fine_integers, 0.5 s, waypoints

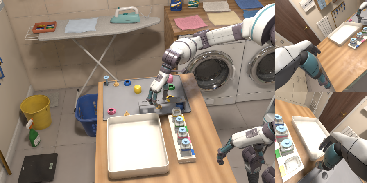R 615 -315 155, -2 -2 -100, 96 27 -2, 50, tips 22 23 154, 34 93 155, 9 93 154. L 599 354 352, 1 0 -100, -87 50 0, 119, tips 21 14 152, 30 -130 154, 6 -130 154. Base. Camera 1194 942 1268, -27 -75 -60, -92 38 -6
61513,-31502,15483,-18886,-25043,402,4988,2166,2272,15359,3412,9283,15481,920,9318,15444,59928,35358,35181,-15706,27124,-12,11900,2140,1354,15193,2991,-12961,15359,579,-13012,15448,0,0,0

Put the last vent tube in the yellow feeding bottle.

67958,-49695,14544,-20150,-24130,275,4994,2179,2244,15360,3409,9290,15478,916,9291,15439,59931,35342,35194,-15707,27124,9,11900,2137,1351,15194,2994,-12958,15361,579,-13009,15449,4,10,0
